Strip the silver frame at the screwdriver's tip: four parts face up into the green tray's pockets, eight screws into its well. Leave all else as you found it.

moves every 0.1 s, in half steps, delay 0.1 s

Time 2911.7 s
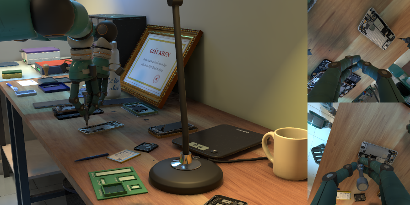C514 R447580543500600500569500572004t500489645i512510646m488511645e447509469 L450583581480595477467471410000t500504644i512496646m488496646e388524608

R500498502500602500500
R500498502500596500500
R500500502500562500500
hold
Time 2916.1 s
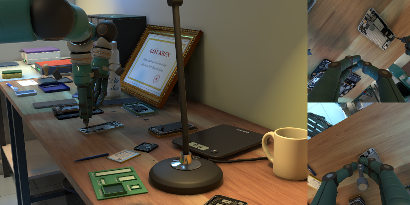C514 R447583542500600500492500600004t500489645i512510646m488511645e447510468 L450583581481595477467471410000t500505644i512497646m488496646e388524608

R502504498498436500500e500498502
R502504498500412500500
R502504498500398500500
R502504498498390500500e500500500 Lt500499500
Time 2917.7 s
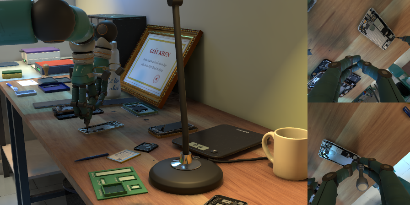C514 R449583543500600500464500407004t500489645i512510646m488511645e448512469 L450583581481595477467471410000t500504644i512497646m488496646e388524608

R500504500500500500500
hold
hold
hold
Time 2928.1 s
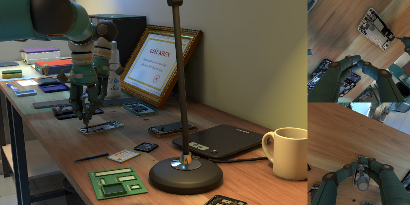C514 R448583542500600500417500556004t500489645i512510646m488511645e447509469 L450583581481595477467471410000t500504644i512497646m488496646e388524609

R504504499498390500500
R502504502498390500500
R502506502498390500500e500504502
R502506502500388500500
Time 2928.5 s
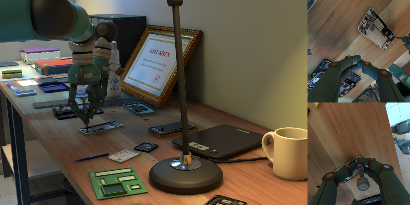C514 R449583542500600500405500470004t500489645i512510646m488511645e447510469 L450583581480595477467471410000t500504644i512497646m488496646e388524608

R500504502500390500500
R500504500498390500500e500502502
R500506502498396500500
R500504502500434500500
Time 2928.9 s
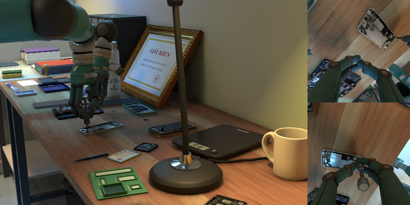C514 R449583543500600500454500411004t500489645i512510646m488511645e448510470 L450583581481595477467471410000t500504644i512496646m488496646e388524609

R500504500500474500500
hold
hold
R500500500
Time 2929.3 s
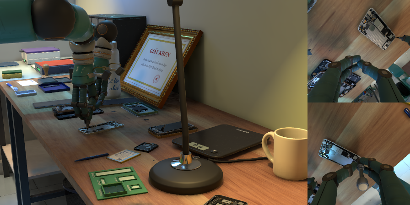C514 R449583543500600500464500407004t500489645i512510646m488511645e448510469 L450583581481595477467471410000t500504644i512497646m488496646e388524609

R498496500
R500486500
R500480500500508500500
R500486498500542500500
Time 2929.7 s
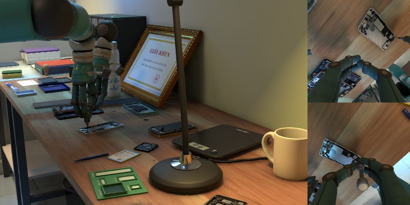C514 R449580543500600500463500407004t500489645i512510646m488511646e447509469 L450583581481595477467471410000t500504644i512496646m488496646e388524609

R500496498500580500500e499492496
R502500498500598502500
R500498498500602500500
R499500496500604500500e500494498
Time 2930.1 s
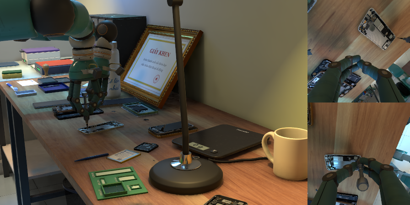C514 R449580542500600500414500449004t500489645i512510646m488511646e447509469 L450583581481595477467471410000t500504644i512497646m488496646e388524609

R499500496500604500500
R498500498500602500500
R498500500500602500500e500496498
R498500500500604500500
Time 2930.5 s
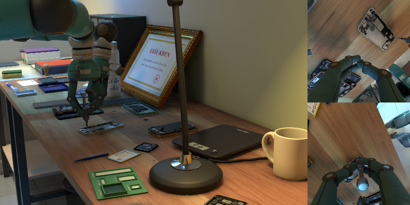C514 R448580542500600500403500523004t500489645i512510646m488511646e447508469 L450583581481595477467471410000t500504644i512497646m488496646e388524609

R498498500500604500500
R496500501500602500500e498490502
R498500500500602500500
R498500500502604500500
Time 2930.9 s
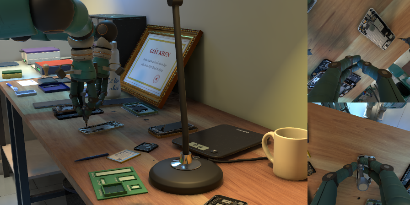C514 R448580542500600499437500578004t500489645i512510646m488511646e447507469 L450582581481595477467471410000t500504644i512497646m488496646e388524608

R498504500500604500500
R498500502500602500500e500496500
R498498502500596500500
R500498500500562500500
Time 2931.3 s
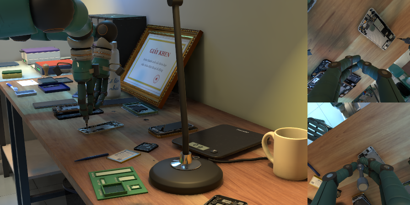C514 R447580542500600500516500599004t500489645i512510646m488511646e447506469 L450583581480595477467471410000t500504644i512496646m488496646e388524608

hold
hold
hold
R498500500500544500500
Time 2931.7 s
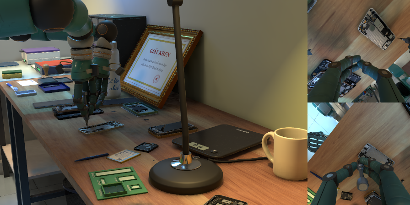C514 R448580542500600500526500597004t500489645i512510646m488511646e447506469 L450583581481595477467471410000t500504644i512496646m488496646e388524608

R498500502500586500500e499490504
R500500502500604500500
R501500504500606500500
R500502502500606500500
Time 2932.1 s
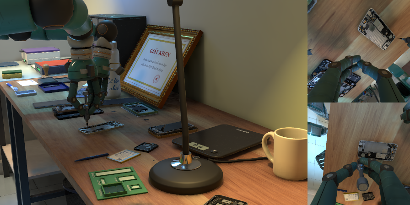C514 R447580543499600499582501557004t500489645i512510646m488511646e447505470 L450583581480595477467471410000t500504644i512497646m488496646e388524608

R500498502500606498500e500494500
R502498502502606498500
R502500502502606500500e499490504
R502498502500606500500
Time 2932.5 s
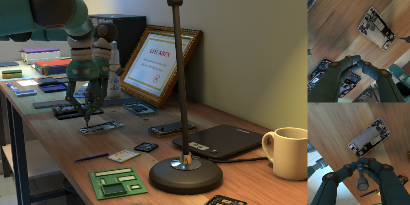C514 R448580543500600500599500483004t500489645i512510646m488511646e447504470 L450582581481595477467471410000t500504644i512496646m488496646e388524609

R502500502500606500500
R502502500500606500500
R502500500500598500500e500496498
R500506500500562500500
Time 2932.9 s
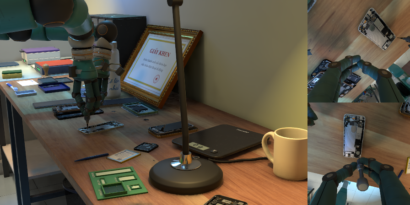C514 R448580543500600500560500420004t500489645i512510646m488511646e447503471 L450583581480595477467471410000t500504644i512496646m488496646e388524608

R500512500
R498512500500504500500
R500510500
R500508500
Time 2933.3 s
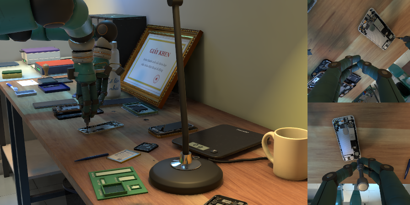C514 R448582543500600500551500414004t500489645i512510646m488511646e447504471 L450583581481595477467471410000t500504644i512496646m488496646e388524609

hold
R500504500
hold
R500504500
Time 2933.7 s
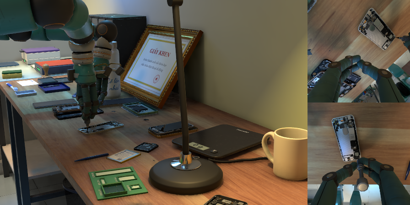C514 R448583543500600500551500414004t500489645i512510646m488511645e447504471 L450583581481595477467471410000t500504644i512496646m488496646e388524609

hold
hold
hold
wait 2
R500500500
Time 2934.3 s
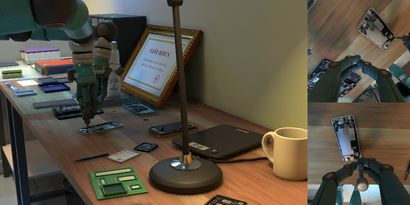C514 R448583543500600500551500414004t500489645i512510646m488511645e447504471 L450583581481595477467471410000t500504644i512496646m488496646e388524609

R500496500
R498496500
hold
hold
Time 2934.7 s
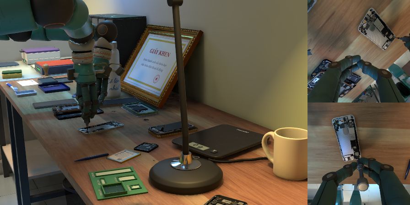C514 R448582543500600499551500414004t500489645i512510646m488511646e447504471 L450583581481595477467471410000t500504644i512496646m488496646e388524609

R500502500
R500504500
R500504500
R500504500
hold
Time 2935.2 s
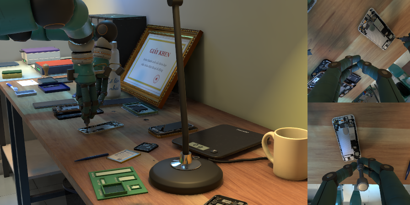C514 R448583543500600500551500414004t500489645i512510646m488511645e447504471 L450583581481595477467471410000t500504644i512496646m488496646e388524609

R500504498
hold
hold
hold
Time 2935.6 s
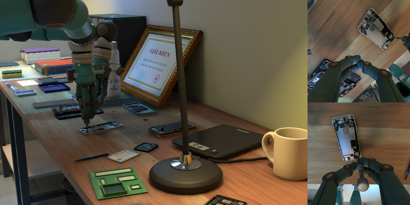C514 R448583543500600500551500414004t500489645i512510646m488511645e447504471 L450583581481595477467471410000t500504644i512496646m488496646e388524609

R500500500
R500496500
R502496500
hold
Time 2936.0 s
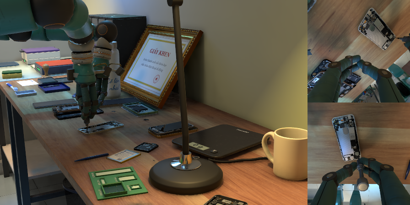C514 R448582543500600499551500414004t500489645i512510646m488511646e447504471 L450583581480595477467471410000t500504644i512496646m488496646e388524609

R500500500
R500502500
R500504500
R500504500
R500504500
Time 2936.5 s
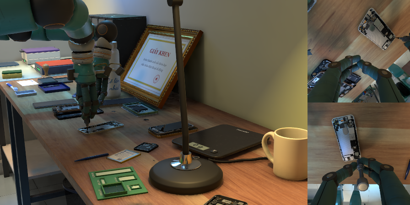C514 R448583543500600500551500414004t500489645i512510646m488511646e447505471 L450583581481595477467471410000t500504644i512496646m488496646e388524609

R500506500
hold
hold
hold
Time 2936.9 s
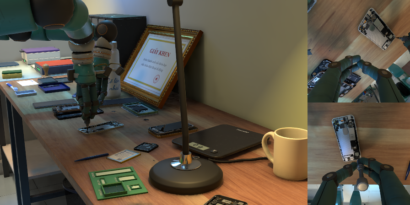C514 R448583543500600500551500414004t500489645i512510646m488511645e447505471 L450583581481595477467471410000t500504644i512496646m488496646e388524609

hold
hold
R500500498
R500496498
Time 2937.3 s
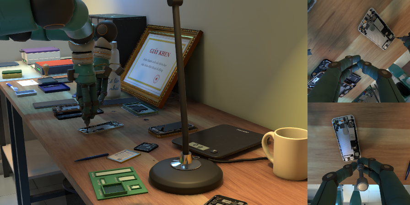C514 R448583543500600500551500414004t500489645i512510646m488511645e447505471 L450583581481595477467471410000t500504644i512496646m488496646e388524609

R500496500
hold
hold
R500502500
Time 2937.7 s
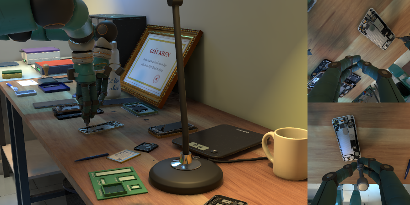C514 R448582543500600499551500414004t500489645i512510646m488511646e447504471 L450583581481595477467471410000t500504644i512496646m488496646e388524609

R500504500
Lt500500499
R500504500
hold
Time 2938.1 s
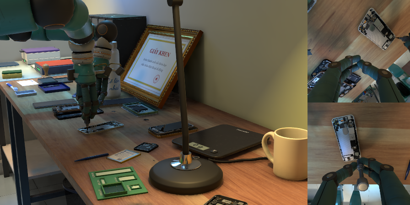C514 R448583543500600500551500414004t500489645i512510646m488511645e447505471 L450583581481595477467471410000t500505644i512497646m488496646e388524609

hold
R500504498 Lt500499500
hold
hold
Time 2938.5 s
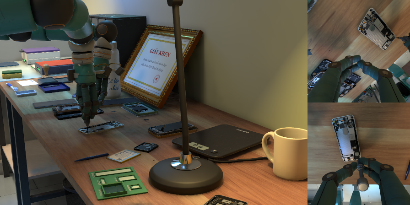C514 R448583543500600500551500414004t500489645i512510646m488511646e447505471 L450583581481595477467471410000t500505644i512497646m488496646e388524609

hold
hold
hold
hold
hold
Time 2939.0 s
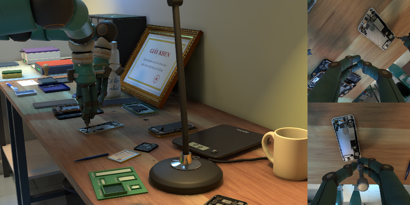C514 R448583543500600500551500414004t500489645i512510646m488511646e447505471 L450583581481595477467471410000t500505644i512497646m488496646e388524609

hold
R498504500500470500500e500498500
R498504500500438500500
R498504498500416500500
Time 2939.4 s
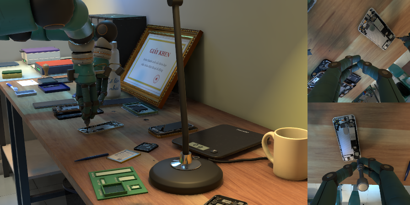C514 R448583543500600500563500422004t500489645i512510646m488511645e447505471 L450583581481595477467471410000t500505644i512497646m488496646e388525609

R498504498500404500500e500502500 Lt500499500
R498506498498398500500
R496506499498394500500
R498504498498394502500e500506500
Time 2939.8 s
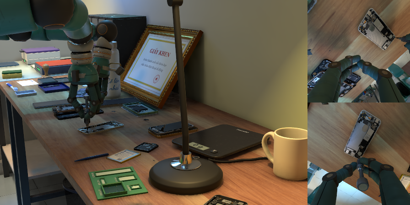C514 R448583543500600500596500472004t500489645i512510646m488511645e447505471 L450582581481595477467471410000t500505644i512497646m488496646e388524609

R499504496500396502500
R500504498500396500500
R497504496500402500500e501504496
R498504498500438500500
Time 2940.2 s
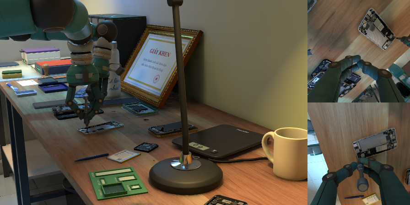C514 R447583543500600500584500554004t500489645i512510646m488511645e447506470 L450583581480595477467471410000t500505644i512497646m488496646e388524608

hold
hold
hold
hold
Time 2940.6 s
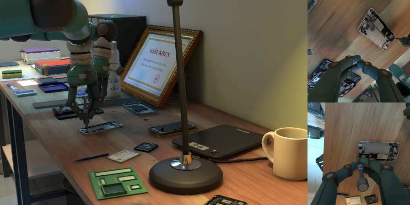C514 R447583543500600500573500569004t500489645i512510646m488511646e447506470 L450583581481595477467471410000t500505644i512497646m488496646e388524609

hold
R500498500
R500494498
R502494500500500500500
hold
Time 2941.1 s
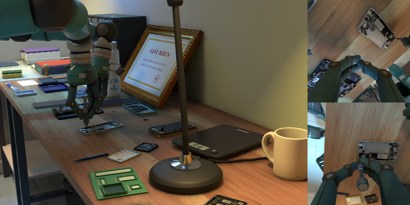C514 R447582542500600500573500569004t500489645i512510646m488511646e447506470 L450583581480595477467471410000t500505644i512497646m488496646e388525609

hold
R500500498
R502502498
hold
R500504500
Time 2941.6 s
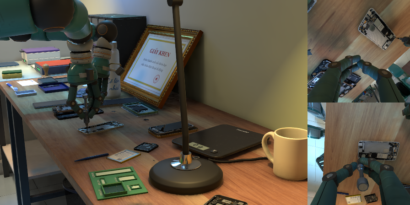C514 R447582542500600500573500569004t500489645i512510646m488511646e447506470 L450583581481595477467471410000t500505644i512497646m488496646e388525609

R500504500
R500504500
R500506500
hold
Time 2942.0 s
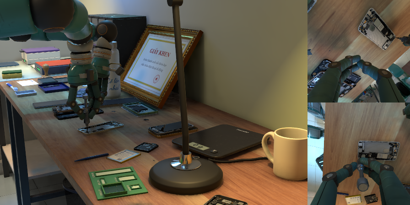C514 R447583542500600500573500569004t500489645i512510646m488511646e447506470 L450583581481595477467471410000t500505644i512497646m488496646e388524609

hold
hold
R500504498498470500500
R500504498498438500500
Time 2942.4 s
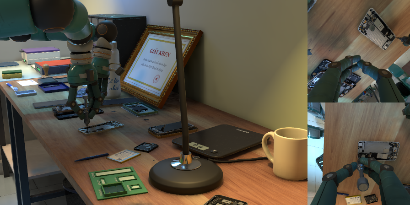C514 R447583542500600500567500574004t500489645i512510646m488511646e447506470 L450583581481595477467471410000t500505644i512497646m488496646e388525609

R500504498500416500500e500502498
R499504496500402500500
R499504496498396500500
R499504496498396500500e500502502
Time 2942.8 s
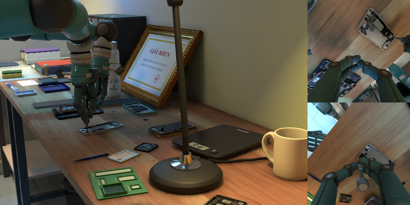C514 R447583542500600500505500600004t500489645i512510646m488511645e447507469 L450583581480595477467471410000t500505644i512497646m488496646e388524608

R502504498498396500500
R502504498500396500500
R502504498500396502500
R502504498498404500500e500502500
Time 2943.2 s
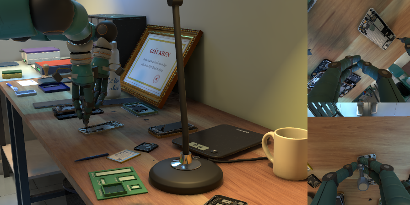C514 R447583542500600500442500582004t500489645i512510646m488511645e447507469 L450583581481595477467471410000t500505644i512497646m488496646e388524608

R502504500498440500500
R500504500498476500500
hold
hold
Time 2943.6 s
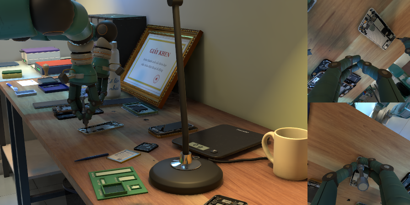C514 R448583542500600500416500555004t500489645i512510646m488511645e447508469 L450583581481595477467471410000t500505644i512497646m488496646e388524608

hold
hold
hold
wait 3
R500500498 Lt500499500
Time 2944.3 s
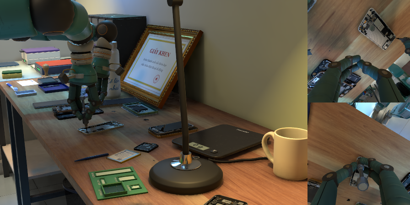C514 R448583542500600500416500555004t500489645i512510646m488511645e447508469 L450583581481595477467471410000t500505644i512497646m488496646e388524608

R500496498
R500496500
hold
R498498502
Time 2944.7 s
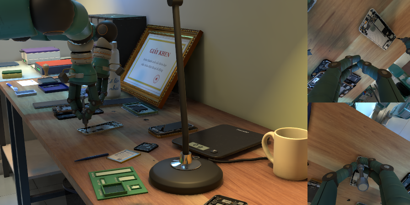C514 R448582541500600499417500555004t500489645i512510646m488511646e447507469 L450583581481595477467471410000t500504644i512496646m488495646e388524608

Rm500483492
R498500500
R498504500
hold
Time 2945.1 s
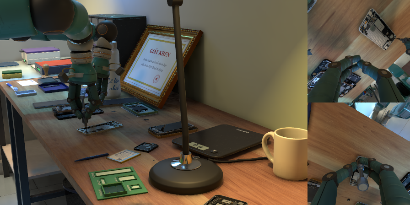C514 R447582542500600499417500555004t500489645i512510646m488511646e447507469 L450583581481595477467471410000t500504644i512496646m488495646e388524608

R500504500
R500504500
R500504500
hold
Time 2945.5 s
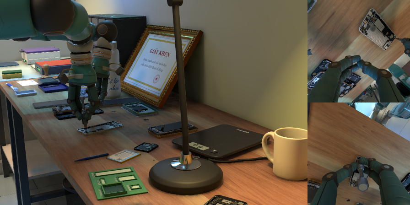C514 R447583542500600499417500555004t500489645i512510646m488511645e447508469 L450583581481595477467471410000t500504644i512496646m488495646e388524608

hold
R500500500
R500496500
hold
R500496500
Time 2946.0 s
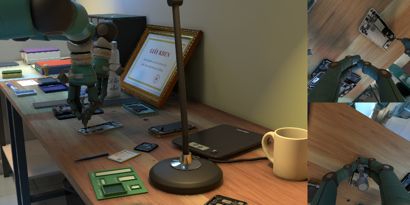C514 R447583542500600499417500555004t500489645i512510646m488511646e447508469 L450583581481595477467471410000t500504644i512496646m488495646e388524608

R500498498
R501500496
hold
R500502498
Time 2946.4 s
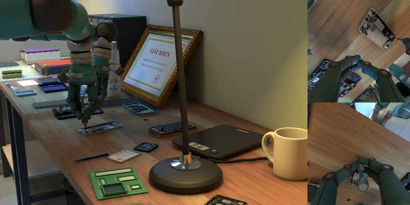C514 R447582541500600499417500555004t500489645i512510646m488511646e447508469 L450583581481595477467471410000t500504644i512496646m488495646e388524608

R500504500
R500504500
R500504500
R500504500
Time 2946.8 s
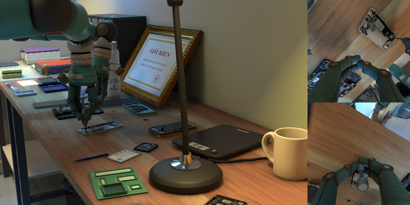C514 R447583541500600499417500555004t500489645i512510646m488511645e447508469 L450583581481595477467471410000t500504644i512496646m488495646e388524608

R500504500
hold
hold
R500500500
R500496500
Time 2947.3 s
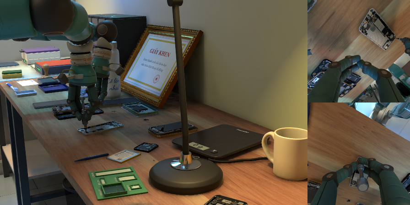C514 R447583541500600499417500555004t500489645i512510646m488511645e447508469 L450583581481595477467471410000t500504644i512496646m488495646e388524608

R500496500
hold
hold
R500502502
R500504502
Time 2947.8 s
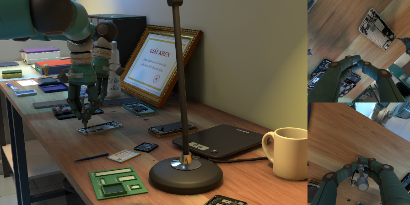C514 R447582541500600499417500555004t500489645i512510646m488511646e447508469 L450583581481595477467471410000t500504644i512496646m488495646e388524608

R500504500
R500504500
hold
R500504500
